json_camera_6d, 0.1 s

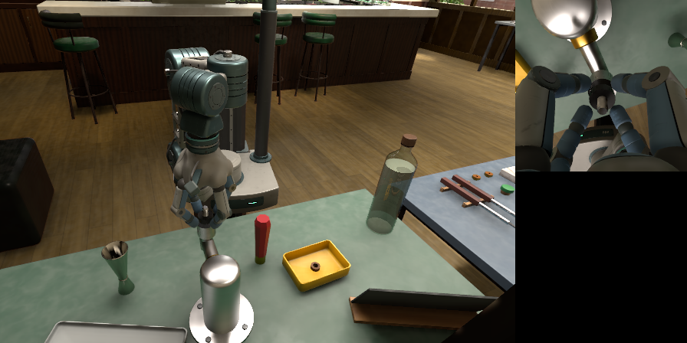R -108 88 643, -5 84 55, -68 -43 60, 40, tips 0 -30 157, 30 0 157, 0 30 158, -29 0 157. Base. Camera 1556, 4 -84 -55
{"arm": {"position": [-0.108, 0.088, 0.643], "rotation": [-0.734, 0.338, -0.589, -0.678, -0.431, 0.596], "gripper": 0.040, "thumb": [0.000, -0.030, 0.157], "index": [0.030, 0.000, 0.157], "middle": [0.000, 0.030, 0.158], "ring": [-0.029, 0.000, 0.157]}, "base": [0.000, 0.000, 0.000]}

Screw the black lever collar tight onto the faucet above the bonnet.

{"arm": {"position": [-0.108, 0.087, 0.643], "rotation": [-0.316, 0.507, -0.802, -0.948, -0.208, 0.242], "gripper": 0.040, "thumb": [0.000, -0.029, 0.157], "index": [0.030, 0.000, 0.157], "middle": [0.000, 0.030, 0.158], "ring": [-0.029, 0.000, 0.157]}, "base": [0.000, 0.000, 0.000]}
